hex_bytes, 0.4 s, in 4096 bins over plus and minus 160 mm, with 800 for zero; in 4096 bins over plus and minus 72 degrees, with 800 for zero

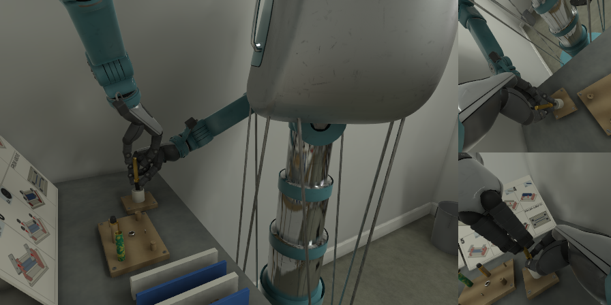R -209 296 616, -13 46 -88, -99 0 14, 0, tips 15 36 124, 17 57 125, 7 45 62. L -207 238 611, -36 93 1, -68 -25 -69, 18, tips 15 -30 124, 24 -63 125, 6 -63 125. Base. Camera 1157, 1 33 94, 100 -3 0

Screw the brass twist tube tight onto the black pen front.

800800800800800800FFF8008008008008008008008008008027F27FE7258E34BDD22800800800800800800800800800800800800
